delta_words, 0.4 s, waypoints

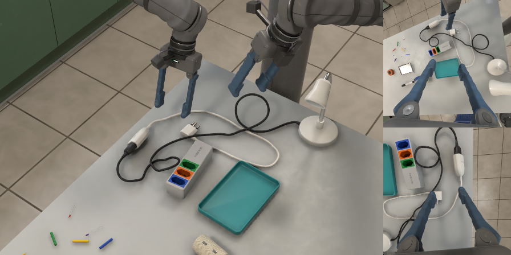R -32 1178 1169, -14 96 -26, -88 1 48, 62. L 142 977 1037, -33 94 8, 83 26 49, 62. Camera 1269, 1 73 68, 100 -1 0

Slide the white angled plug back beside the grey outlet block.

R right 7 away 5 ccw 3 L right 0 tipaway 0
